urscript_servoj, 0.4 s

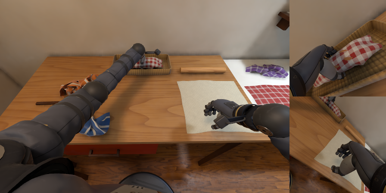R joints 30 50 -33 140 44 -90 39, 414 -173 963, 0 0 -100, 93 36 0, 41, tips 15 19 124, 21 74 125, 4 75 125, -12 75 121, -28 77 109. L joints 59 11 -37 44 8 -56 40, 795 220 883, 17 5 -98, -95 -27 -17, 64, tips 16 -9 124, 21 -88 125, 4 -87 125, -13 -87 122, -27 -84 109. Torso joints 704. Base. Head 15 52. Camera 123 19 1408, 60 16 -79, 26 -97 0
servoj([0.5153, 0.8755, -0.5698, 2.4452, 0.7681, -1.5640, 0.6805]) # right
rq_move(147) # right
set_thumb([0.015, 0.019, 0.124]) # right
set_index([0.021, 0.074, 0.125]) # right
set_middle([0.004, 0.075, 0.125]) # right
set_ring([-0.012, 0.075, 0.121]) # right
set_little([-0.028, 0.077, 0.109]) # right
servoj([1.0286, 0.1838, -0.6452, 0.7748, 0.1397, -0.9723, 0.7030]) # left
rq_move(85) # left
set_thumb([0.016, -0.009, 0.124]) # left
set_index([0.021, -0.088, 0.125]) # left
set_middle([0.004, -0.087, 0.125]) # left
set_ring([-0.013, -0.087, 0.122]) # left
set_little([-0.027, -0.084, 0.109]) # left
set_torso([0.704])
set_base([0.000, 0.000, 0.0000])
set_head([0.2606, 0.9070])

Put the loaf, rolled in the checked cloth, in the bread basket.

set_thumb([0.014, 0.018, 0.124]) # right
set_index([0.021, 0.075, 0.125]) # right
servoj([1.0494, 0.1662, -0.6361, 0.7194, 0.1758, -0.9804, 0.6645]) # left
rq_move(124) # left
set_thumb([0.016, -0.024, 0.123]) # left
set_index([0.021, -0.081, 0.125]) # left
set_middle([0.004, -0.082, 0.124]) # left
set_ring([-0.012, -0.085, 0.122]) # left
set_base([0.000, 0.000, -0.0003])
